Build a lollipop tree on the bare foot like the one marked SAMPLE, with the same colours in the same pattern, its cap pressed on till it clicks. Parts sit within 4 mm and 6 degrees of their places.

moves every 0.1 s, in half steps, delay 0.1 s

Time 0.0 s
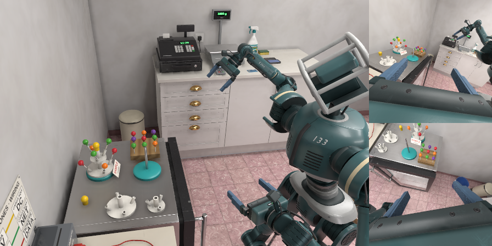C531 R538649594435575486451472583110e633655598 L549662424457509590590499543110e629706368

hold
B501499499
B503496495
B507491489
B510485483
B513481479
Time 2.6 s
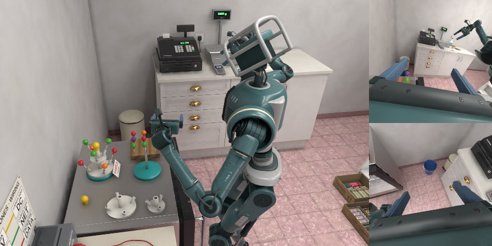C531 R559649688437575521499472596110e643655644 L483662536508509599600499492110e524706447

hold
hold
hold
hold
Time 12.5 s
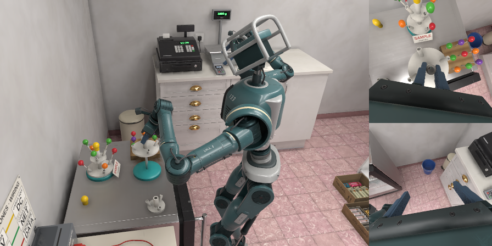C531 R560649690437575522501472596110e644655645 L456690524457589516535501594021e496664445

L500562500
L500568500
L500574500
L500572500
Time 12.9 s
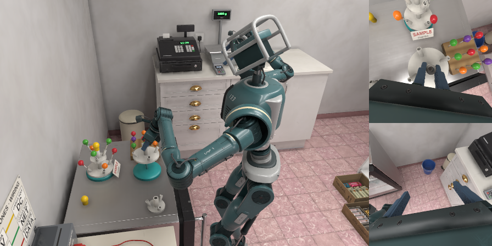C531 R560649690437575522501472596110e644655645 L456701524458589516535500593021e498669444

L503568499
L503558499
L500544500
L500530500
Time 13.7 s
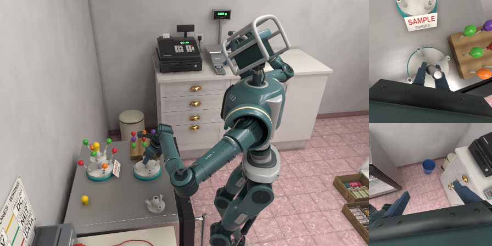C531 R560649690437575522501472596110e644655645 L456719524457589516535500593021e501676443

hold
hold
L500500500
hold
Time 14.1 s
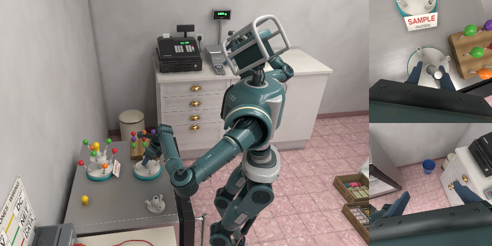C531 R560649690437575522501472596110e644655645 L456720524458589516535500593042e501676443

hold
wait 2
L507478497
L516454494
L524422492499502502500e493464489
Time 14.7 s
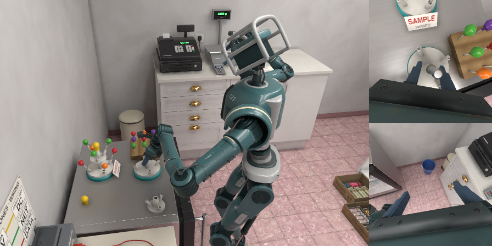C531 R560649690437575522501472596110e644655645 L457718524458589516536500593042e501676443

L527406491497506501500e489454491
L519402493492518502500
L509408496486528503500
L502414501485536505500
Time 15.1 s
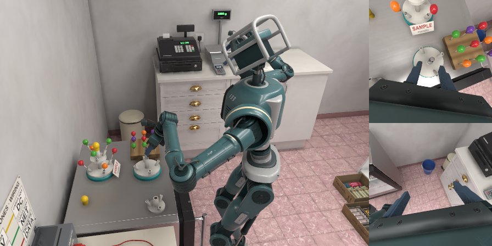C531 R561649690437575522501472596110e644655645 L461701522457589516541503591042e500668441

L501418503485536505500
L500424504483536504500
L497426508483536504500
L495438518483536504500
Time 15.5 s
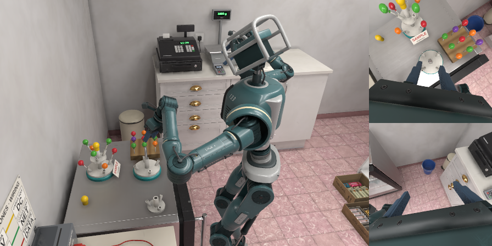C531 R560649690437575522501472596110e644655645 L462683522459589517562514577042e496659443

L493450529484536506500
L491464544484536506500
L488478556485536505500
L487490570485536505500
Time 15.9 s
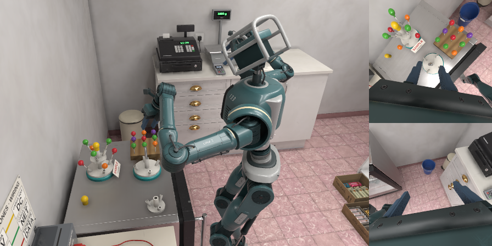C531 R561649690437575522501472596110e644655645 L460672528460590517579525556042e491652450

L485498576485536505500
L483500579484536506500
L483500579484536506500
L484500577484536506500
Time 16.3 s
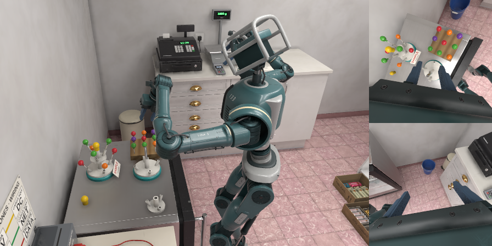C531 R560649690437575522501472596110e644655645 L457671543462591517590532530042e486649464

L484504573485536505500
L487514565485536505500
L489524555485536505500
L492538542485536505500
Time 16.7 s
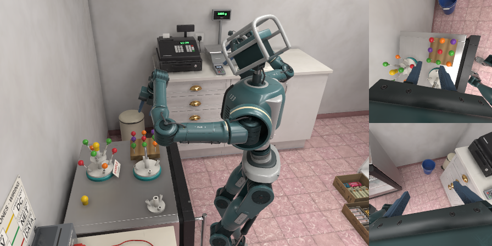C531 R560649690437575522501472596110e644655645 L453672558463591516593537502042e483646478

L493550529485536505500
L498564515484536506500
L498574506484536506500
L500578500485536505500
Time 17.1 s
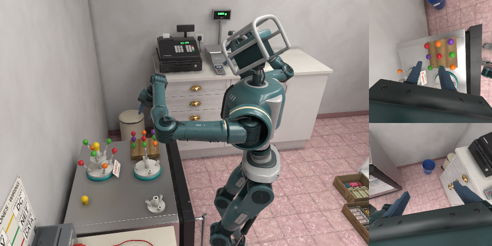C531 R560649690437575522501472596110e644655645 L452682565464592515588539473042e483649484

L498580499485536505500
L501576498487534506500
L500566500488530504500
L500550500491524504500
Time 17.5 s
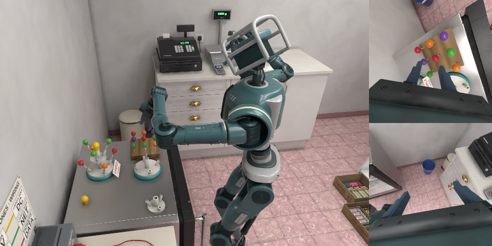C531 R560649690437575522501472596110e644655645 L452699565464592514576538448042e483655483

L500534500493516503500
L503518499
L500506500498502499500
L500500500
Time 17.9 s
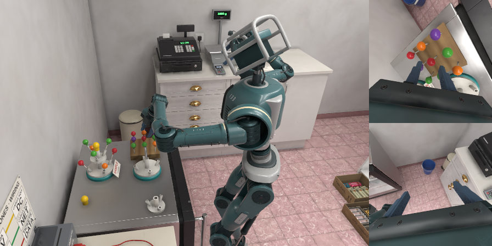C531 R560649690437575522501472596110e644655645 L452707565464592514568536437042e484658483

hold
hold
hold
L493514500
L487530501
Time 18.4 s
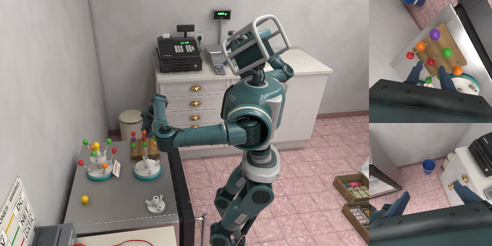C531 R560649690437575522501472596110e644655645 L452707565465593514569535436042e484658483

L485542502
L483544504
L487538506
L490530505501500503500
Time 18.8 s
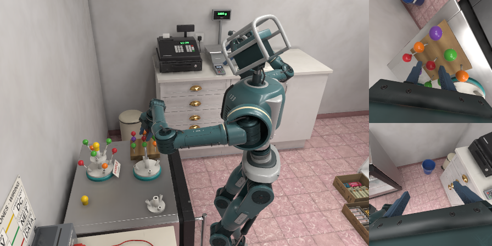C531 R560649690437575522501472596110e644655645 L449714565465593514569535436042e484661484

L493516503
L498506499500500500500
hold
L500500500500500500475
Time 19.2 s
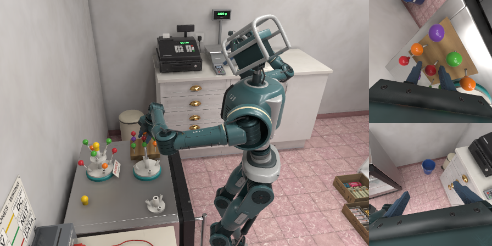C531 R560649690437575522501472596110e644655645 L448718566464592514568536437042e485663485

hold
hold
hold
hold
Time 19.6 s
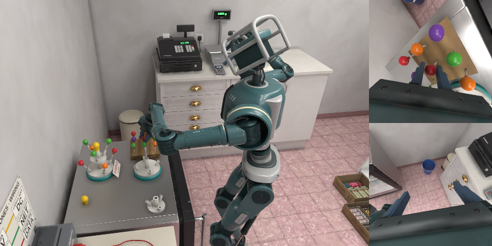C531 R560649690437575522501472596110e644655645 L448718566464592514568536437025e485663485

hold
L500496500
L500474500
L500452500
L500444500
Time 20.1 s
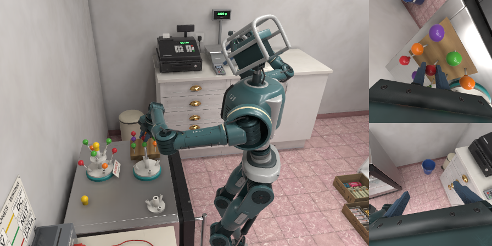C531 R560649690437575522501472596110e644655645 L448716566464592514568536436024e484662485

L500452500
L500472500
L500490500
hold
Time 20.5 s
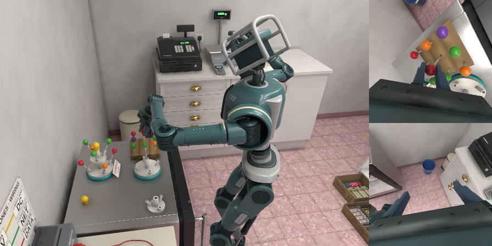C531 R560649690437575522501472596110e644655645 L448707566464592514568536436024e484658485

hold
L500480500503502502500
L502458497507504504500
L514438478513506506500
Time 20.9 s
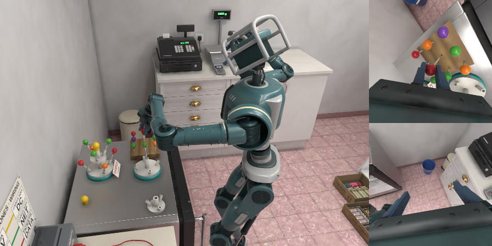C531 R560649690437575522501472596110e644655645 L448704566463592515567538436024e484657484

L526436455516508508500
L538452432518510509500
L547478419518510509500
L551496412516510508500
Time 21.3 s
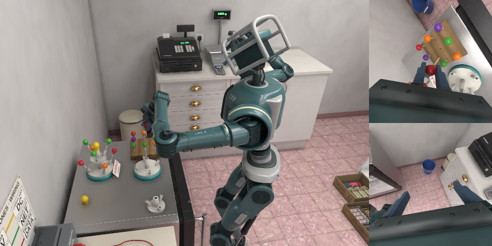C531 R560649690437575522501472596110e644655645 L454693556459587528561549437024e485654469

L552500410515510507500
L547504407515510507500
L539508404516510508500
L526514400515510510500
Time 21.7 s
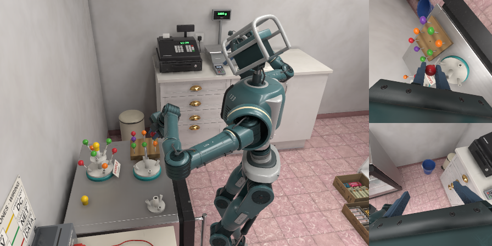C531 R560649690437575522501472596110e644655645 L464693537456580540553559440024e495657444

L512520399515508510500
L498526399516508508500
L488530403516510508500
L486528410515510507500
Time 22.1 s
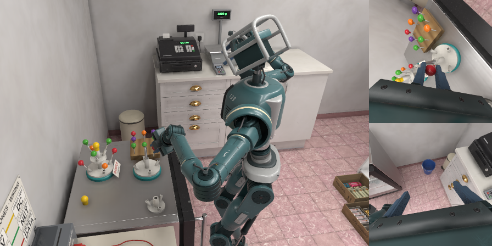C531 R560649690437575522501472596110e644655645 L467697516454572552545570444024e518657420

L486528422510508506500
L490528449507504504500
L493528474
L496520491502500501500
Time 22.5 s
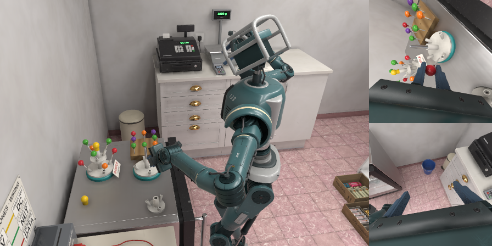C531 R561649690437575522501472596110e644655645 L464703503454566559540575448024e534653412

hold
hold
hold
hold
L498506506
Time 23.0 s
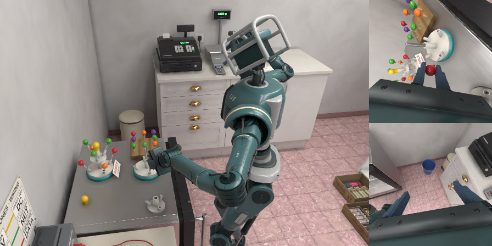C531 R560649690437575522501472596110e644655645 L464705502454565560540576448024e535653411

L498514511
L499520513
L498522511
L497524512
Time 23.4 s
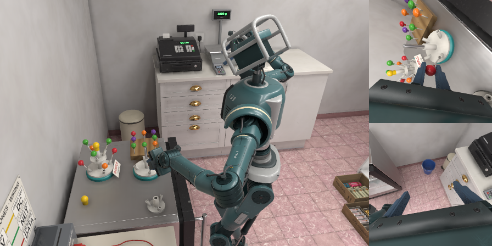C531 R560649690437575522501472596110e644655645 L464708504454565560540576448024e533654412

L495524511
L495524511
L496520510
L498512506
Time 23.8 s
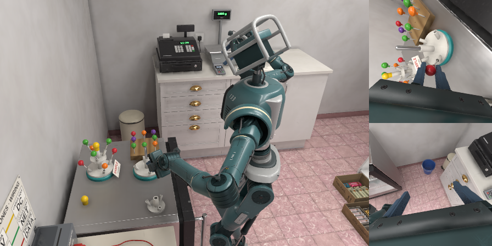C531 R560649690437575522501472596110e644655645 L463713506454566560540576448024e530657414

hold
hold
hold
hold
L502502501500500500519
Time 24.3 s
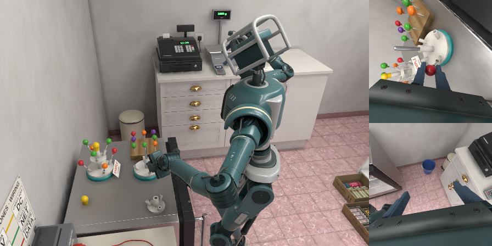C531 R561649690437575522501472596110e644655645 L463713507453565560539576448024e529657414

hold
L499502502
hold
L500500500
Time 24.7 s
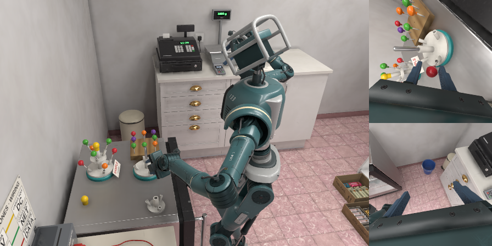C531 R561649690437575522501472596110e644655645 L463714507453565560539576448043e529658414

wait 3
L511484486
L527470477498500499500
L552470500492502495500
L571480538482502491500
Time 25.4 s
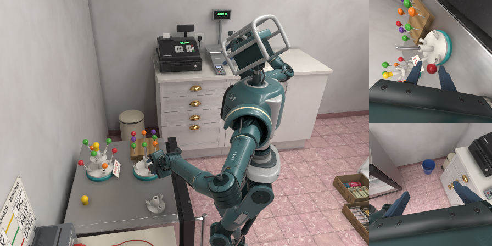C531 R560649690437575522501472596110e644655645 L465711504453566559540576448043e533655412

L567488573474500488500e432520533
L549492595473500487500e387538566
L524494608473500487500e360544601
L507496611474500486500e359534629
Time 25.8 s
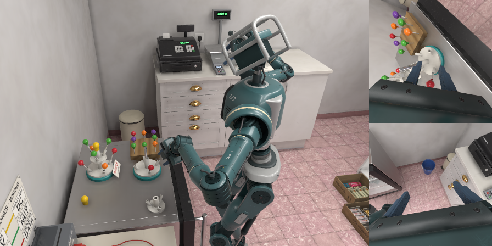C531 R561649690437575522501472596110e644655645 L478707517459577549544563437043e521658419

L489496611473500487500e372516646
L477496606473500487500e396502649
L463496595474500488500e423490640
L454496580476502489500
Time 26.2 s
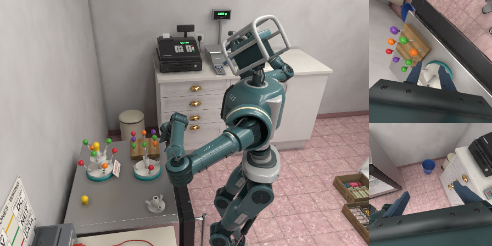C531 R560649690437575522501472596110e644655645 L476707540467589532550545426043e495663447

L457498556482502491500
L466498535489500495500
L481500514494500498500
L494500506
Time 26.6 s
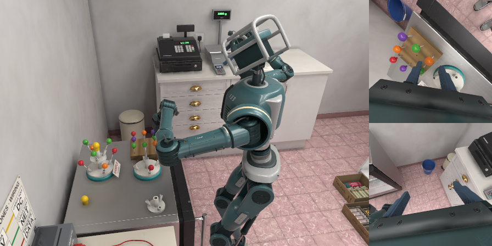C531 R560649690437575522501472596110e644655645 L467706552474594520552531420043e486660466

L500500500
hold
hold
L496516502
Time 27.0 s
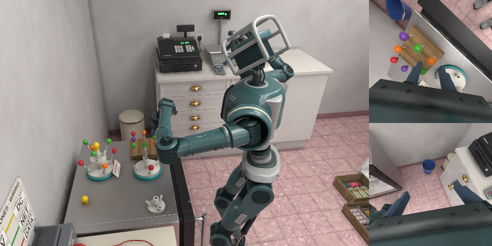C531 R560649690437575522501472596110e644655645 L466706553474595519552530420043e486660468

L492534505
L489546507
L489546507
L490540508
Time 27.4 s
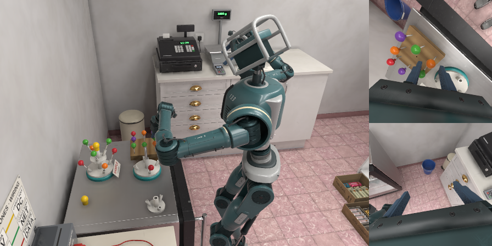C531 R560649690437575522501472596110e644655645 L465712553474595519552530420043e486662468

L492532505502500501500
L495516504
hold
hold
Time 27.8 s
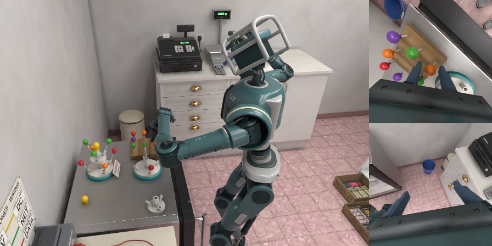C531 R560649690437575522501472596110e644655645 L463718555474594519552531420043e487666469

L500500500500500500475
hold
hold
hold
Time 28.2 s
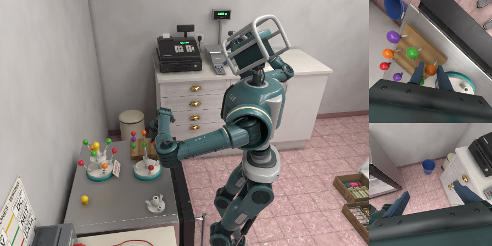C531 R560649690437575522501472596110e644655645 L463718555473594519552531420028e487666469

hold
hold
L500496500500500500493
L500476500500500500504
L500452500
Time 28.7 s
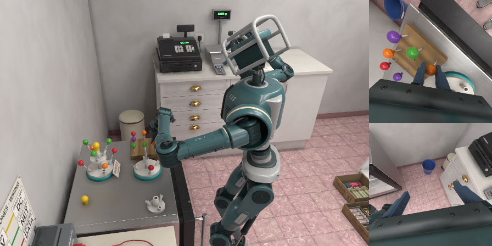C531 R560649690437575522501472596110e644655645 L463718555474594519552531420024e487666469

L500444500
L501452498
L501472498
hold
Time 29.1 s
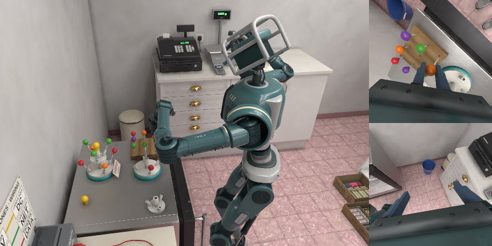C531 R560649690437575522501472596110e644655645 L463708555473594520552531420024e486661469

hold
hold
L486498484502498494500
L472494466503494488500
L454488442506490480500
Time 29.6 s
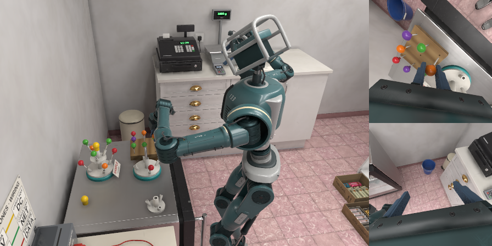C531 R561649690437575522501472596110e644655645 L463707554475595520552530420024e486660468

L443484429506486475500
L437484420507484474500
L435488416506484473500
L433492415507486471500
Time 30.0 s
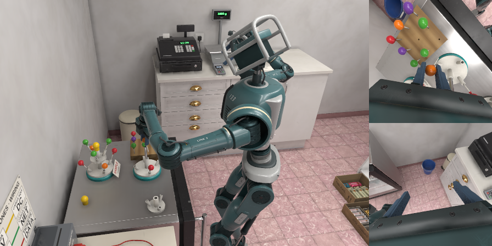C531 R560649690437575522501472596110e644655645 L452704540488597522564524427024e488659459

L437496417508486472500
L442498423506486475500
L447502433504488479500
L462510455502492485500
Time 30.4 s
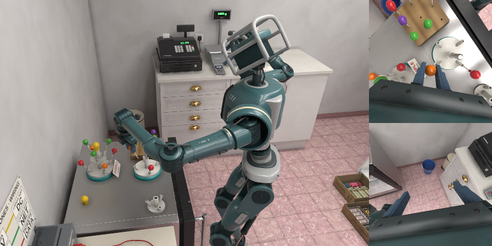C531 R560649690437575522501472596110e644655645 L439703523505596527575514435024e490659455

L480520475503496492500
L492516490
L498508496500498500500
hold
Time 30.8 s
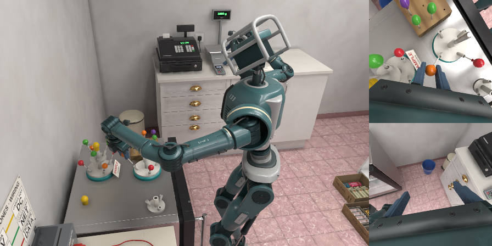C531 R560649690437575522501472596110e644655645 L434706516511595530578510438024e489659457

hold
hold
L504506500
L508514503
L512522503
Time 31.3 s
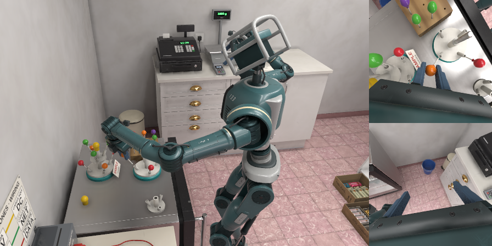C531 R560649690437575522501472596110e644655645 L434706516511595529579510439024e489660457

L511524505
L512524503
L513522506
L511522505
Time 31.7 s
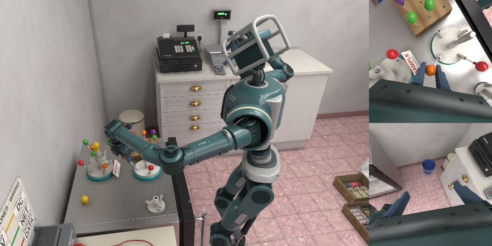C531 R560649690437575522501472596110e644655645 L436711517511595529579510439024e490662455

L510520504
L506514502
hold
hold
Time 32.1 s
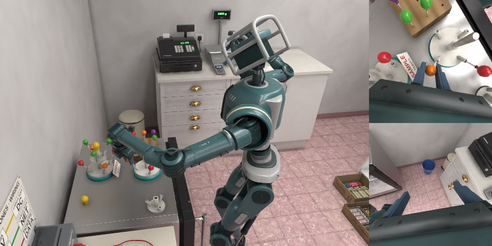C531 R560649690437575522501472596110e644655645 L438715517511595530579510439024e491664454

hold
hold
L500502500498500499518
hold
L500500500
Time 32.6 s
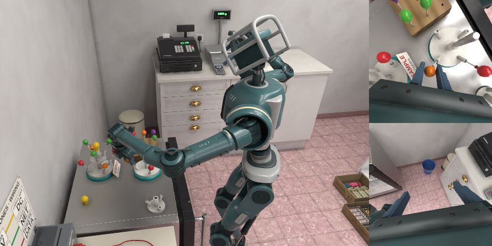C531 R560649690437575522501472596110e644655645 L438715517512595529579509439033e491664454

hold
hold
hold
L497480493
L497460493501502503500
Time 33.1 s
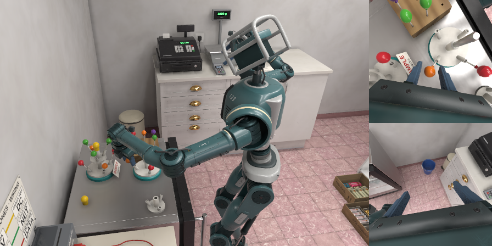C531 R560649690437575522501472596110e644655645 L438715517512595529579509439042e491664455

L500440514500504507500
L508438543499508513500
L514454575499512521500
L519480593497514524500
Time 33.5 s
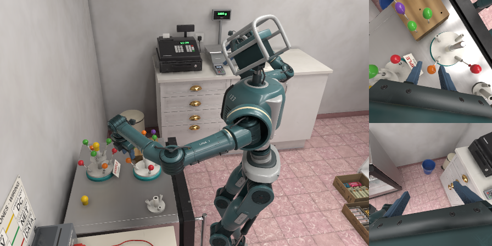C531 R560649690437575522501472596110e644655645 L438704520507596529576513437042e490660455

L522496604497514524500
L522500604498514525500
L522504604498514525500
L523506602497514527500
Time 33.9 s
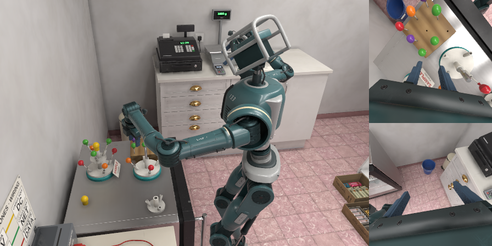C531 R560649690437575522501472596110e644655645 L442702541493596526566524429042e487659464

L522510604497514527500
L523514602498514525500
L521514594498512522500
L518514583497512519500
